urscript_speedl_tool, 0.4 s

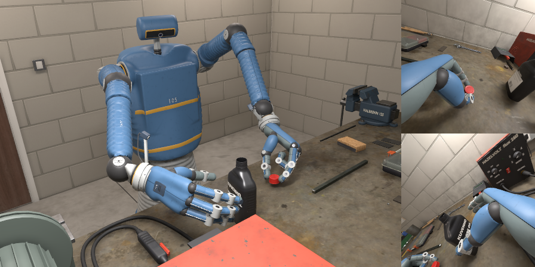R 33 550 878, 87 34 36, 38 0 -92, 142, tips 26 -9 198, 37 159 200, 7 159 200, -22 160 194. L 250 649 1120, -37 72 -59, -84 2 55, 16, tips 26 -47 197, 28 -105 199, 11 -72 101, -19 -69 90. Camera 1594, -2 38 92, 100 5 0

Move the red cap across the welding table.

speedl(in_tool([0.001, 0.000, 0.001, 0.00, 0.00, 0.00]), a=5) # right
rq_move(19) # right
set_thumb([0.000, 0.000, 0.000]) # right
set_index([0.000, 0.000, 0.000]) # right
set_middle([0.000, 0.000, 0.000]) # right
set_ring([0.000, 0.000, 0.000]) # right
speedl(in_tool([-0.131, 0.027, -0.095, 0.00, 0.00, 0.00]), a=5) # left
rq_move(254) # left
set_thumb([0.000, 0.000, 0.000]) # left
set_index([0.000, 0.000, 0.000]) # left
set_middle([0.000, 0.000, 0.000]) # left
set_ring([0.000, 0.000, 0.000]) # left
